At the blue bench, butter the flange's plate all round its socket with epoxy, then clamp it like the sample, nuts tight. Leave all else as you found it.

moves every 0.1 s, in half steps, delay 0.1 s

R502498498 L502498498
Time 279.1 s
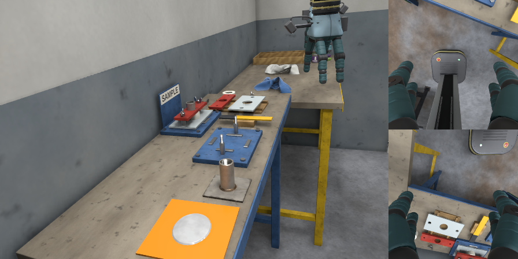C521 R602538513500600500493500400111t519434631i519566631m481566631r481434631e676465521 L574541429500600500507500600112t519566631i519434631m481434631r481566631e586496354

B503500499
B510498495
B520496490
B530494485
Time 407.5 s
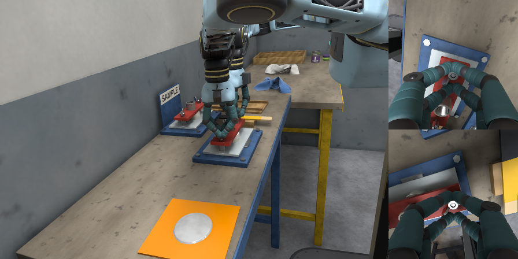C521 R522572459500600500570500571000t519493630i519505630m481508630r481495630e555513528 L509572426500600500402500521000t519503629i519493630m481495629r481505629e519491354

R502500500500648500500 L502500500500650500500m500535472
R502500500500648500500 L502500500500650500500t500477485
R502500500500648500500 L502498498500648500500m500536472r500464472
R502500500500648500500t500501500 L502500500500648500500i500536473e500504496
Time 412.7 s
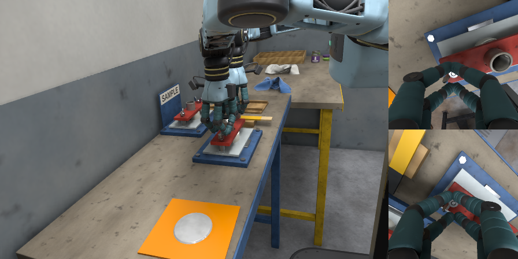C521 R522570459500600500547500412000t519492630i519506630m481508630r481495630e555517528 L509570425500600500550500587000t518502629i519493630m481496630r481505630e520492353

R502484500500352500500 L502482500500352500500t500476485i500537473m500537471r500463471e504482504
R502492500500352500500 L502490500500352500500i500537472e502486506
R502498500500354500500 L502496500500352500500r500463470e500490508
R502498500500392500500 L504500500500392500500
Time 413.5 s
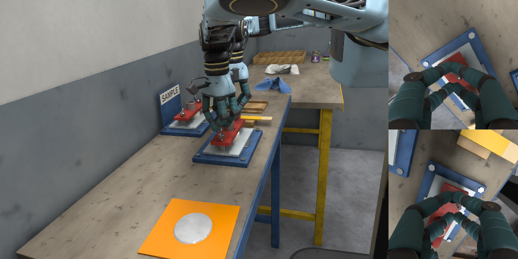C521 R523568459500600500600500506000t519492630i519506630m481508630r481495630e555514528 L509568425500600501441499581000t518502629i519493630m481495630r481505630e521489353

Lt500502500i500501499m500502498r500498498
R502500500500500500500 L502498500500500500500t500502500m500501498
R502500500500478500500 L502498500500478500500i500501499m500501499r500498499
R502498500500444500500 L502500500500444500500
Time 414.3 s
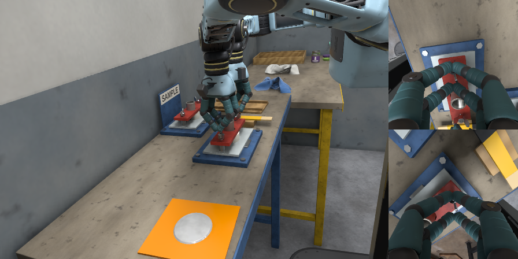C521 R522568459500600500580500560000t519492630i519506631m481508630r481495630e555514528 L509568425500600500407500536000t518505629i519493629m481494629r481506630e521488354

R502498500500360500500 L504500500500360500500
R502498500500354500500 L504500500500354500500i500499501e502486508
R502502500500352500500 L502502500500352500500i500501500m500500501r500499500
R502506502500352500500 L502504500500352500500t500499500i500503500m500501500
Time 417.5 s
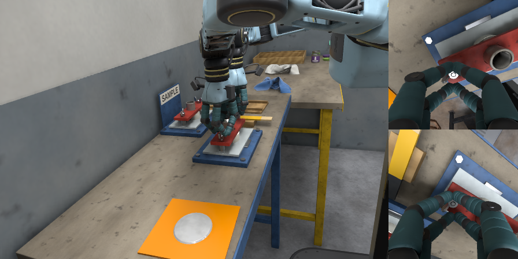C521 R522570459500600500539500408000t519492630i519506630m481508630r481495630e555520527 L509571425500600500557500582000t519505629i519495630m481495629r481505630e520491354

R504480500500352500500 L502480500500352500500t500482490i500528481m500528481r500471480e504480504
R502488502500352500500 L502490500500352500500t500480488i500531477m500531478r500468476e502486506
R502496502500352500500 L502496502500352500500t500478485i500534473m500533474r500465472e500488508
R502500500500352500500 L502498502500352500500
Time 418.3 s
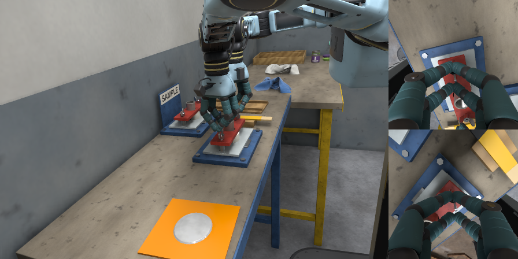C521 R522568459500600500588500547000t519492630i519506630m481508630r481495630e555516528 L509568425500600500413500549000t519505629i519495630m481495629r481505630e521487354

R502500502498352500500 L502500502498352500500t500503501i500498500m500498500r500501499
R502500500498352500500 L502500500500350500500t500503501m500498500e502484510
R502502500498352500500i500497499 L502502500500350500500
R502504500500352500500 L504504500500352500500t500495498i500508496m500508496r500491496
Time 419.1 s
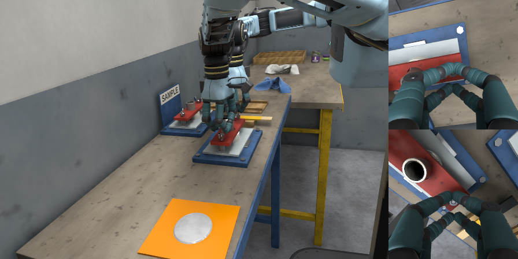C521 R522572459500600500460500592000t519492630i519506630m481508630r481495630e555515528 L509572425500600500444500417000t519505628i519495628m481495628r481504628e521483358

R502508502500620500500 L502508500500620500500t500495497i500510494m500510493r500490493e496512498
R502502502500642500500 L504502500500642500500t500502500i500500499m500501499r500499499e496512496
R504500502500648500500 L504500500500648500500t500505501i500495501m500496501r500504501
R502500500500650500500 L502500500500648500500t500493496i500512493m500512493r500488493
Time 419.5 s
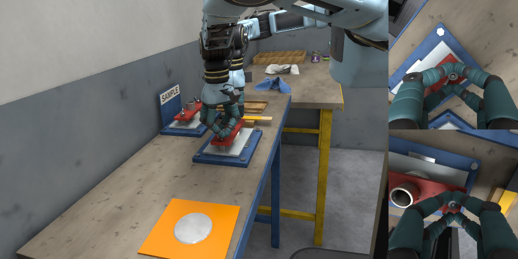C521 R522573459500600500535500594000t519492630i519505630m481508630r481495630e555517528 L509573425500600500402500479000t519508628i519494628m481493628r481507628e520486357

R502500500500650500500 L502500500500648500500t500482489i500526482m500526482r500473481
R502500500500648500500 L502498500500648500500t500477487i500531477m500531477r500467475e498512496
R502500500500648500500 L502498500500650500500i500530478
R502500500500648500500 L502498500500650500500m500530478r500468476
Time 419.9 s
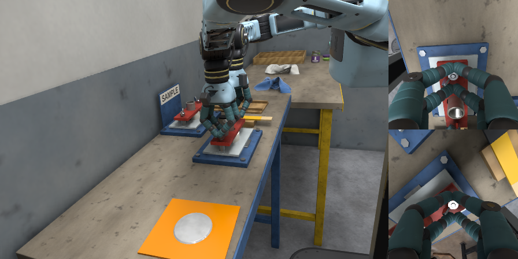C521 R522573459500600500595500532000t519492630i519505630m481508630r481495630e556519528 L509573425500600499422500563000t519505627i519496627m481495627r481505627e520488356

R502500500502650500500 L504500500500648500500t500479488m500531478e498510496
R502500500502650500500 L502500500502648500500i500531477r500467476
R502500500500650500500 L502500500502648500500t500478488
R502500500500648500500 L502500500502650500500m500531477e500508494
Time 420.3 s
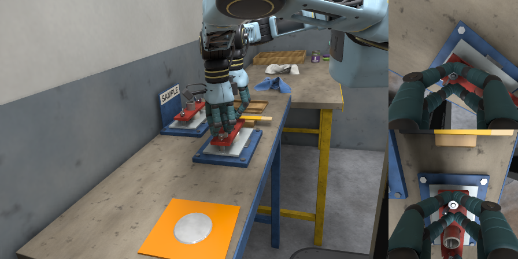C521 R522573459500600500584500446000t519492630i519506630m481508630r481495630e556522527 L509573425500600500499500600000t519505628i519496628m481496627r481505628e519490355

R502500500500648500500 L502500500500650500500t500478487i500532477
R502498500500648500500 L502500500500648500500r500466474
R502492500500588500500r500502499 L502494500500586500500i500533476m500532477
R502482500500492500500 L502484500500492500500
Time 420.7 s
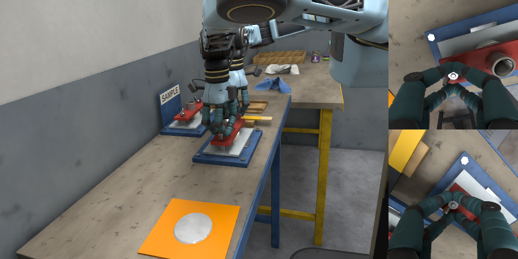C521 R522573459500600500519500402000t519492630i519505630m481508630r481495630e556524527 L509573426500600500572500569000t519505628i519495628m481496628r481505629e519491354

R502474500500406500500 L502476500500408502500t499478486e506480498
R504474500500364500500 L502474500500366502500t499480488i500530479m500530479r500468478e506476502
R504480500500354500500 L502480500500354500500t500478486i500533475m500533475r500466474e506478504
R502490500500352500500 L502488500500350500500e504484504
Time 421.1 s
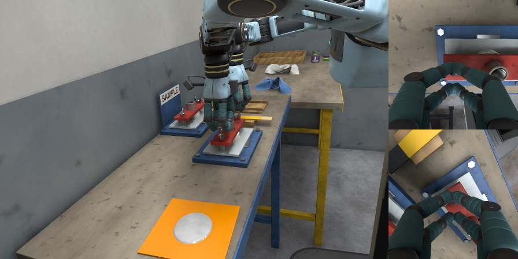C521 R523569459500600500574500433000t519492630i519506630m481508630r481494630e556521527 L509569425500600500517500599000t518505628i519495629m481495629r481505629e520488354

R502496500500352500500 L502494500500350500500r500465473e502488506
R502498500500350500500r500503499 L502498502500350500500
R502500502500350500500 L502500502500352500500
R502498502500352500500 L502500500500352500500t500483491i500526483m500526483r500473481e500486510
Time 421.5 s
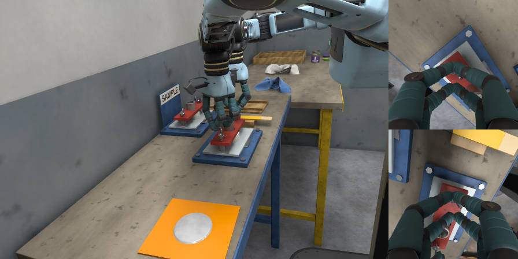C521 R522568459500600500599500516000t519492630i519506630m481508630r481494630e555518527 L509568425500600500434500575000t519505628i519495629m481495629r481505630e521486355

R502500502500352500500 L502498500500352500500t500490495i500517490m500517490r500481489
R502500500500352500500 L502498500500352500500t500496498i500508496m500508496r500490495
R502500500498352500500 L504498500500352500500t500502501i500498501m500498500r500500499e505480512
R502498500498352500500 L502500500500352500500t500502501r500501500
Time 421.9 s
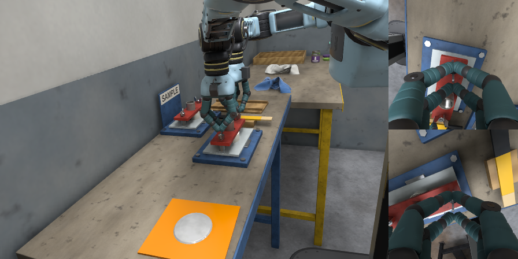C521 R522568459500600500550500587000t519492630i519506630m481508630r481494630e555517528 L509568425500600500400500496000t519506629i519494629m481494629r481506630e521483356

R502500502498352500500 L502500500500350500500t500502500i500498500r500500499e498502504
R502504502500352502500 L502504500500350498500
R502514500500382500500 L502514500500382498500t500489494i500516491m500516491r500484490
R502526500500430500500 L502526500500430500500t500480488i500529480m500528480r500471479
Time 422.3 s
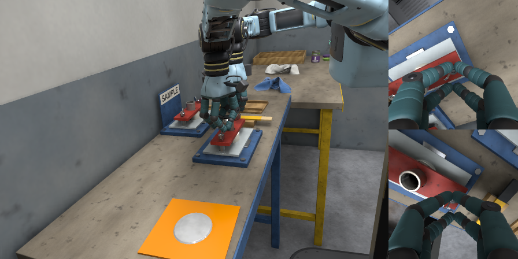C521 R522569459500600500468500595000t519492630i519506630m481508630r481494630e555515528 L509569425500600500438500422000t519507629i519494629m481493629r481506629e521483356

R502526500500502500500 L502526500500504500500t500477486i500532475m500532475r500468474
R502518502500572500500 L502518502500572500500t500484491i500524484m500524484r500476483
R502508500500620502500 L502508502500620500500t500491495i500515491m500515491r500485490
R502502500500642502500r500504498 L502502500500642500500t500498499i500506497m500506497r500494497e496514500
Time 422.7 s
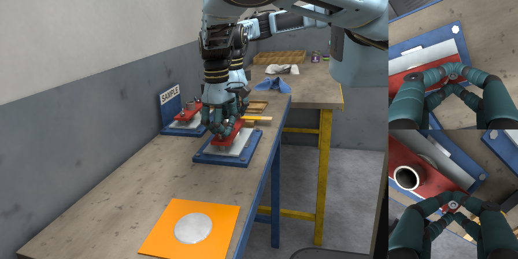C521 R522573459500600500492500600000t519492630i519506630m481508630r481495630e555518528 L509573425501600500421500439000t519505628i519495628m481495628r481505628e520486357

R502500500500648500500m500496499 L504500500500648500500t499495498i500509495m500510495r500490495
R502500500500648500500r500503499 L502500500500650500500t499484491i500523484m500523484r500475483
R502500500500648500500 L502500500500650500500t499478486i500531476m500531476r500467475e498510496
R502500500500648500500 L502500500500648502500i500531476m500531476
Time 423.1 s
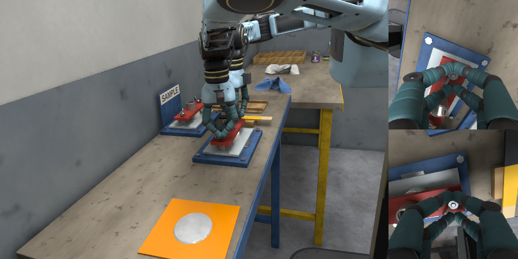C521 R522573459500600500571500570000t519492630i519505630m481508631r481495630e556520528 L509573425501600500403501523000t519505628i519495628m481495627r481505628e520488356

R502500500500650500500 L502500500500648502500m500531477
R502500500500650500500 L504500500500648500500t500479487
R502500500500650500500 L502500500500650500500t500478487i500531476m500532476r500467475e498510496
R504500500500648500500 L502500500500648500500
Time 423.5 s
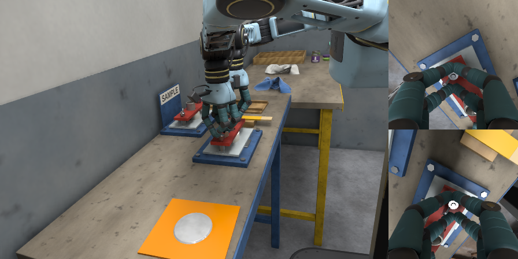C521 R522573459500600500600500499000t519492630i519505630m481508631r481495630e556522527 L509573425500600499447500585000t518505628i519496628m481495627r481504628e520490355

R504500500500648500500 L502500500500648500500i500532477m500532477
R502500500500648500500m500497498 L502500500500648500500e500506494
R502500500500650500500 L502500500500650500500t500478487i500533476m500533476r500466475
R502500500500650500500 L502500500500650500500
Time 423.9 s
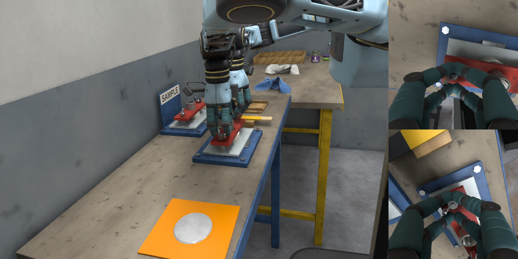C521 R522573459500600500553500415000t519492630i519505630m481508630r481495630e557526527 L509573425499600500543501591000t518505628i519495628m481495628r481505629e519491355

R502500500500618500500 L502500500500618500500r500466474
R502500500500570500500 L502500500500570500500
hold
Lt500480488i500530479m500530479r500469477
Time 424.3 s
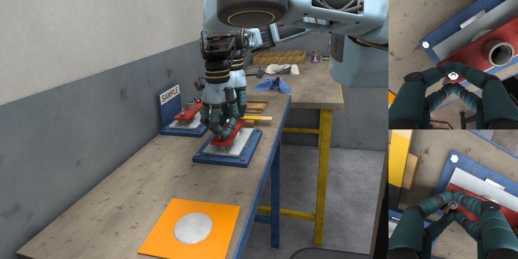C521 R522573459500600500503500400000t519492630i519505630m481508630r481495630e557528526 L509573426499600500582501557000t519505629i519495629m481495629r481505629e519493354

Lt500485492i500523486m500523486r500476485
Lt500490496i500516492m500516492r500482491
R502492500500468500500 L502494500500470500500t500487494i500521488m500521488r500478487
R502482500500422500500 L502484500500422500500t500484492i500525485m500524485r500474484e504484498
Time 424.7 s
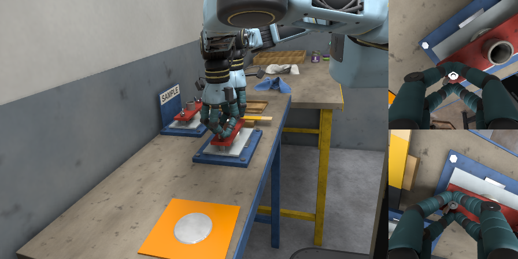C521 R522573459500600500507500400000t519492630i519505630m481508630r481495630e557527526 L509573425500600500580500559000t519505629i519495629m481495629r481505630e519493354

R502476500500380500500 L502476500500378500500t500485492i500523486m500523486r500476485e504480502
R502474500500358500500 L502474500500358500500t500484491i500524484m500525484r500474483e506476502
R504480502500352500500 L504480500500352500500t500481489i500528481m500528481r500471480e504482502
R502488502500352500500 L502488500500352500500t500479487i500531477m500531477r500468476e504484502
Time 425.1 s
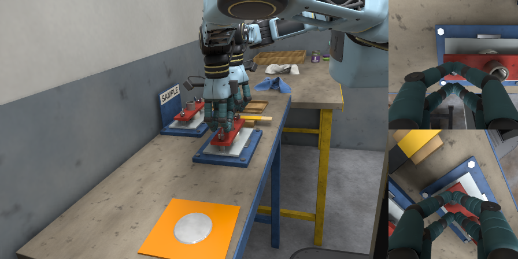C521 R522569459500600500566500425000t519492630i519505630m481508630r481495630e556524527 L509569425500600500527500596000t519505629i519495629m481495629r481505630e520490354

R502496500500352500500 L502494502500352500500t500477485i500533474m500534474r500465473e502486504
R502498500500352500500 L500498502500352500500
R502500500500352500500 L502498502500352500500t500481488i500529478m500530478r500470477
R502498502500352500500 L502498500500352500500t500487492i500522486m500522486r500477485
